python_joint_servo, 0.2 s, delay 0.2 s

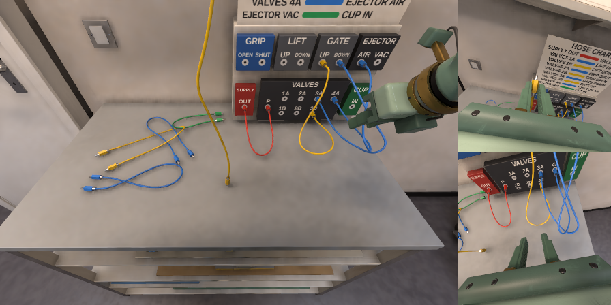R joints 110 69 -80 130 105 -99 87, 499 -275 1050, 57 5 -82, 9 -100 0, 28. L joints 149 11 -84 85 101 -109 109, 544 3 1397, 95 1 -30, 1 -100 0, 13. Torso joints 252. Base. Head 0 46. Camera 184 0 1287, 69 0 -72, 0 -100 0
right.servo_j([1.916, 1.208, -1.390, 2.275, 1.839, -1.727, 1.512])
right.gripper.move(0.028)
left.servo_j([2.607, 0.185, -1.464, 1.491, 1.759, -1.903, 1.902])
left.gripper.move(0.013)
torso.move(0.252)
base.move(0.000, 0.000, 0.000)
head.move(0.000, 0.803)

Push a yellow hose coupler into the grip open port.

left.gripper.move(0.000)
head.move(0.000, 0.801)
